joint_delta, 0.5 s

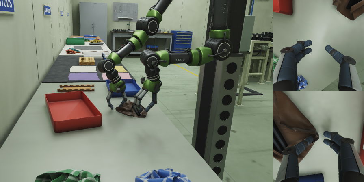R joints -25 34 25 15 -92 22, 492 -1 846, 7 0 -100, 100 0 7, 28, tips 0 -23 145, 12 22 147, -12 21 147. L joints 3 -12 101 9 -106 15, 395 226 917, 35 4 -94, -88 -32 -35, 36, tips 0 27 146, 12 -25 146, -12 -26 146. Torso joints 830. Base. Camera 668 1257 1316, -22 -93 -29, -98 21 4

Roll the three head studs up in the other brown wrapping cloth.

R500495514500492502502t500499500i500501500m500503500 L500500500500500500499t500500499i500500500m500500500 B500500500
